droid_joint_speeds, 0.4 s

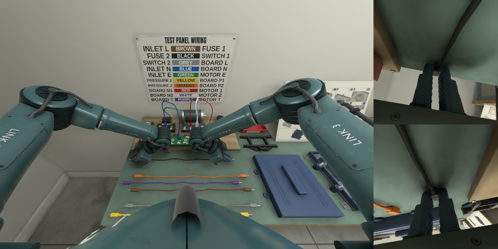R joints 92 9 -131 90 -95 94 -8, 424 -187 16, 1 -71 -71, 100 1 1, 10. L joints 90 19 -128 95 -103 96 -11, 422 238 16, 0 71 -71, -100 0 0, 10. Torso joints 423. Base. Head 0 43. Camera 112 0 517, 73 0 -68, 0 -100 0

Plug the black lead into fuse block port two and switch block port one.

[0.21, 0.06, 0.20, 0.26, 0.17, 0.10, 0.22, 1.00, 0.32, 0.23, 0.17, 0.25, 0.16, 0.08, -0.13, 1.00, 0.000, 0.000, 0.000, 0.000, 0.00, 0.00]
